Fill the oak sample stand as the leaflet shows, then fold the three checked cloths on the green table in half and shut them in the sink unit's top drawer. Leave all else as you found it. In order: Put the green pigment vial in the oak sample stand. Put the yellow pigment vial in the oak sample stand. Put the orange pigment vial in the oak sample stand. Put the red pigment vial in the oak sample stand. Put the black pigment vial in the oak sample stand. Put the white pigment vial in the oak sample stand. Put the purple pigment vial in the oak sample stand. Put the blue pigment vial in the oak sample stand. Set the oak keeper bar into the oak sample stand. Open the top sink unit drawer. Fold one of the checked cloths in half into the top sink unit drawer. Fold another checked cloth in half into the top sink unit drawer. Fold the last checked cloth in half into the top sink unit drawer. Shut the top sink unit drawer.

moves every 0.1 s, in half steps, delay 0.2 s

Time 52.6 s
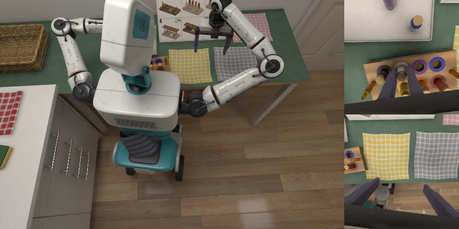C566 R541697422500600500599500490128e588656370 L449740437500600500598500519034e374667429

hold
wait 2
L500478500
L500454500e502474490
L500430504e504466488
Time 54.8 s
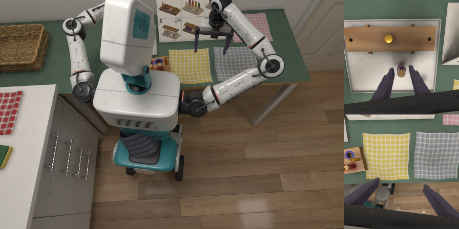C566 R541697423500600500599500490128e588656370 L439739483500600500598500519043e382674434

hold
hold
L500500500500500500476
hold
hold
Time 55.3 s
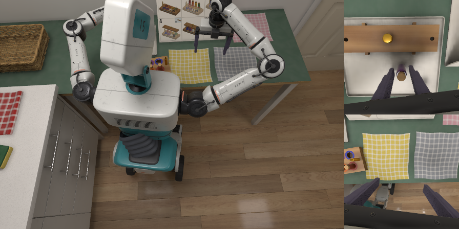C566 R541697423500600500599500490128e588656370 L438741483500600500598500519043e382675434

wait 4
L500500500500500500492
hold
hold
L500480500e506482498
L500456500
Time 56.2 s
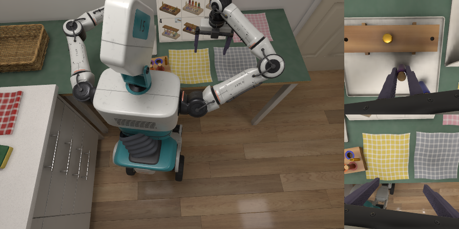C566 R541697423500600500599500490128e588656370 L438741483500600500598500519026e382675434

L500430500
L502414499
L505408491
L509416481
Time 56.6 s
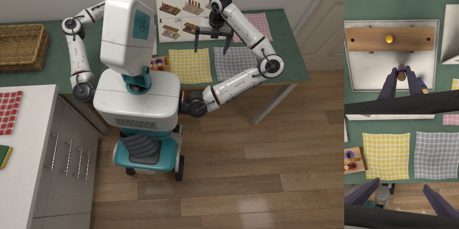C566 R541697423500600500599500490128e588656370 L438730483500600500598500519026e383668432

L524446458e501466487
L539476432
L544492419
L544498419
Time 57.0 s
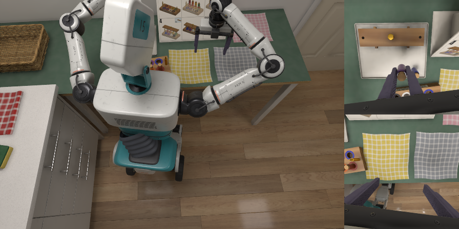C566 R541697423500600500599500490128e588656370 L443715476500600500598500519026e384661430

L544500419
L546500418e508482494
L546498418e515480494
L545504421e516486498
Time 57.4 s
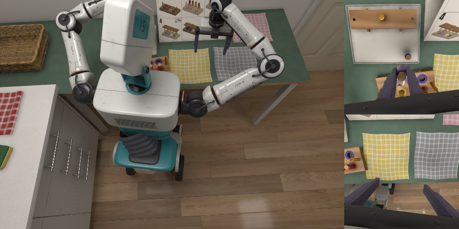C566 R541697423500600500599500490128e588656370 L452714457500600501598500519026e384658428

L534532436e512500504
L524558458e508514510
L511570480e503524512
L504566494
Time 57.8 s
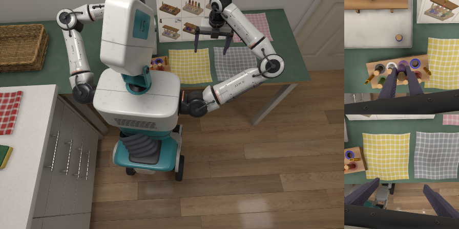C566 R541697422500600500599500490128e588656370 L461719441499600501598500519026e387657429

L500548500
L500530500
L500514500
hold
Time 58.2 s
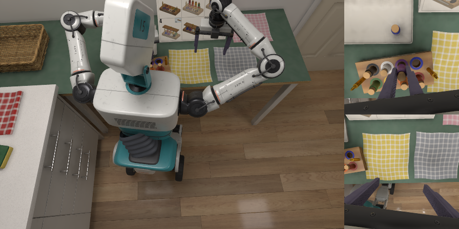C566 R541697423500600500599500490128e588656370 L462731440500600500598500520026e387662431

hold
hold
L498504501500502500500
L499508503
L501510502
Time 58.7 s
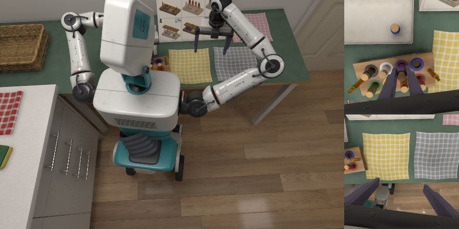C566 R541697423500600500599500490128e588656370 L461733440500600500598500519026e387662431

L500510500
L500512500
L500512500
L500510500
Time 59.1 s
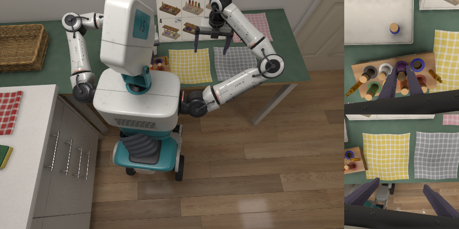C566 R541697423500600500599500490128e588656370 L461735440500600500598500519026e387664432

L500510500
L500510500
L500510500
L500512500
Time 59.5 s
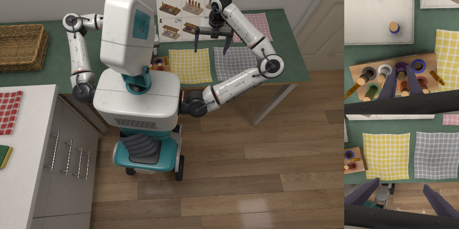C566 R541697423500600500599500490128e588656370 L461738440500600500598500519026e387665432

L500512500
L500508500
hold
L500504500
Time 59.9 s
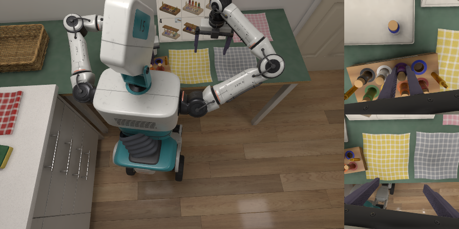C566 R541697423500600500599500490128e588656370 L462740440500600500598500519026e387666432

hold
hold
L500500500
hold
hold
hold
L500500500500500500514
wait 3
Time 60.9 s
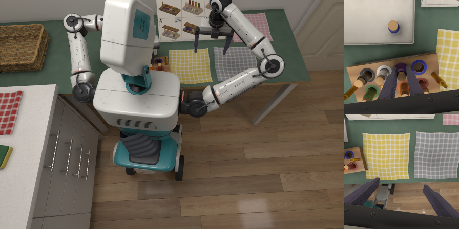C566 R541697423500600500599500490128e588656370 L462740440500600500598500519026e387666432

hold
hold
L500484500
L500464500
L499440503
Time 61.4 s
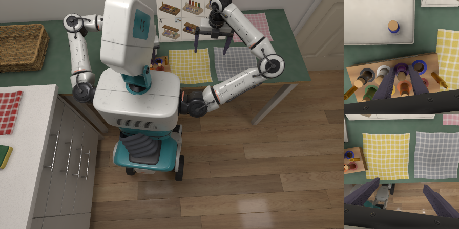C566 R541697423500600500599500490128e588656370 L461739440500600500598500519040e387665432

L498426510
L491442536
L487468564500498500503
L485488578e505504502
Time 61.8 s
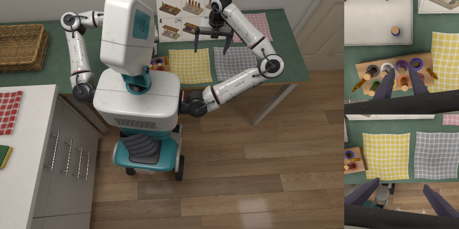C566 R541697423500600500599500490128e588656370 L461728441500600500598500519040e387661431

L482500583500500500504e510504504
L482510581e513514510
L485522573
L490546550
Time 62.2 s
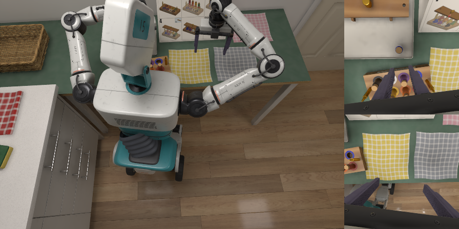C566 R541697423500600500599500490128e588656370 L458723460500600499598500519044e388663432

L495568524
L499568507
L501554502
L500536500
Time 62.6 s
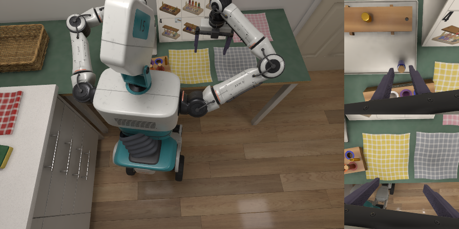C566 R541697423500600500599500490128e588656370 L456735469500600499598500519044e389670434

L500522500
hold
hold
hold
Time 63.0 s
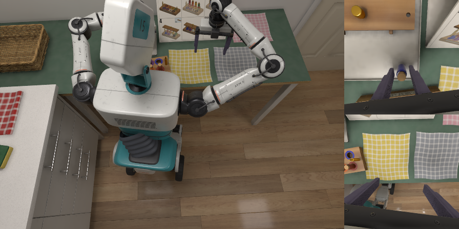C566 R541697423500600500599500490128e588656370 L456742469500600500598500519044e389673435

L500500500500500500475
Le501492497
hold
hold
hold
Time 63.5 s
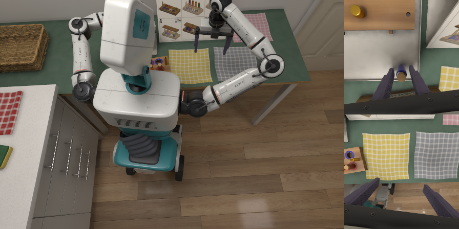C566 R541697423500600500599500490128e588656370 L456742469500600500598500519044e389672435

L500500500
hold
L500500500500500500492
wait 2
L500478500
L500452500
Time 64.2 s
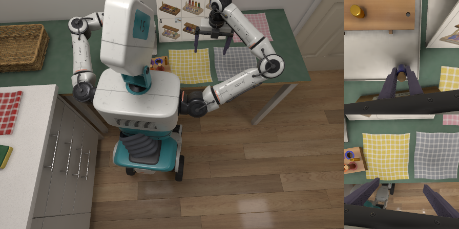C566 R541697423500600500599500490128e588656370 L456742469500600500598500519026e389672435

L499426498
L501408497
L509404490
L517414478501502502500e520454485
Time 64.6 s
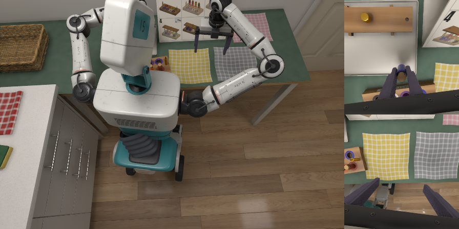C566 R541697423500600500599500490128e588656370 L456730469500600500598500519026e389668433

L534448451e521462487
L551480429e523476493
L560494421e526484496
L558502420e529486497
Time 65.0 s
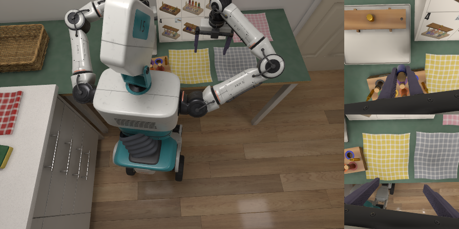C566 R541697423500600500599500490128e588656370 L463714458499600501598500518026e394658430

L546528433e524498501
L536554451
L520570474
L506570493
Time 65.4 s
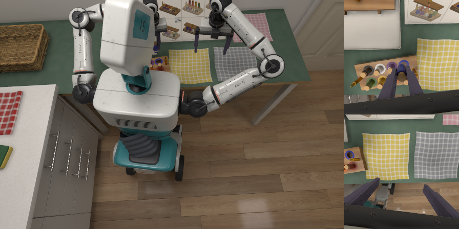C566 R541697422500600500599500490128e588656370 L474720443499600501598500519026e400657430

L500552500
L498530501
L500514500
L500504500
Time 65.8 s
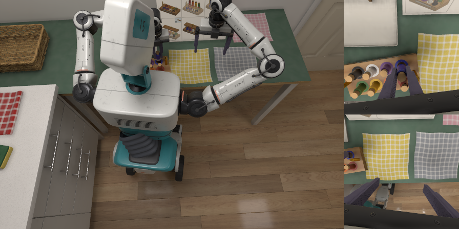C566 R541697423500600500599500490128e588656370 L474732442500600500598500518026e400663433

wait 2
L500502500
L500506500500498500500
L498510501
L500512500
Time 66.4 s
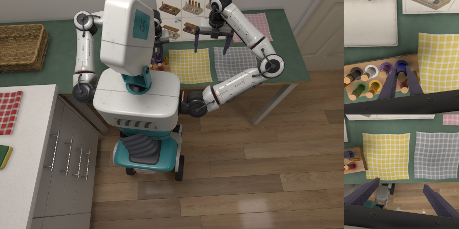C566 R541697423500600500599500490128e588656370 L474733442500600500598500519026e400663433

L500512500
L500510500
L500510500
L500510500
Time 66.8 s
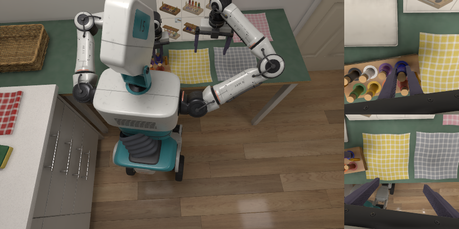C566 R541697423500600500599500490128e588656370 L474735442500600500598500519026e400664434

L500510500
L499512498e500500500
L499512498
L500510500499500498500
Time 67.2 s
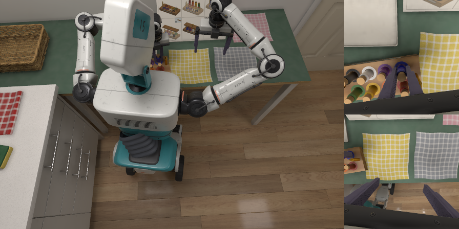C566 R541697423500600500599500490128e588656370 L474737443500600500598500519026e400665434

L501510502
L501506502
L500502500
hold
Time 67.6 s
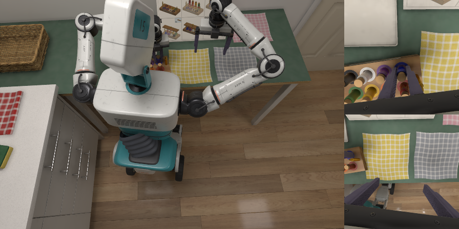C566 R541697423500600500599500490128e588656370 L474740442500600500598500519026e399666434

hold
L500500500500500500514
hold
hold
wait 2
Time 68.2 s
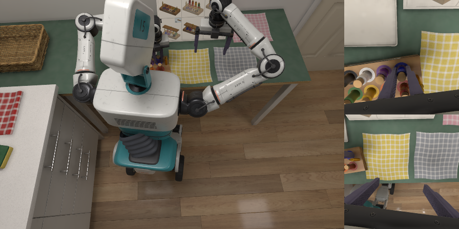C566 R541697423500600500599500490128e588656370 L474740442501600500598500519026e399666434

hold
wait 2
L500480500
L498456501
L497432503501500502500
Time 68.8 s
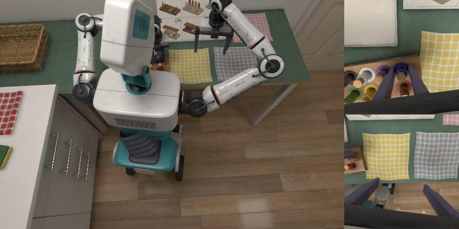C566 R541697423500600500599500490128e588656370 L474740442500600500598500519040e399665434

L491422510e500462485
L475442534498502501500
L455472560498504501500
L446492572500506500500
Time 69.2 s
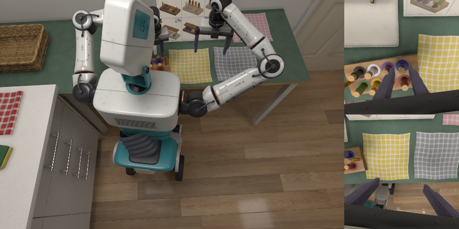C566 R542697422500600500599500490128e588656370 L473725444500600500598500519040e398659431

L445502575
L445506575501504502500
L445504575501506502500
L444504573e486510502
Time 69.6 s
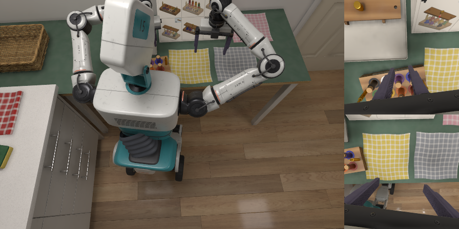C566 R541697423500600500599500490128e588656370 L461723461500600499599500516040e391663432

L446504572502504499500e493506503
L446504574502506499500
L445504575503504501503
L445504575501504502500
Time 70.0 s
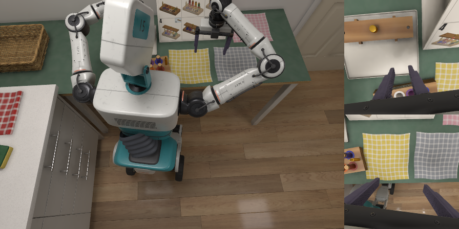C566 R541697423500600500599500490128e588656370 L450724475500600499599500512040e389665433

L446504574501506502500
L446506574
L447512572503504501500
L460536555
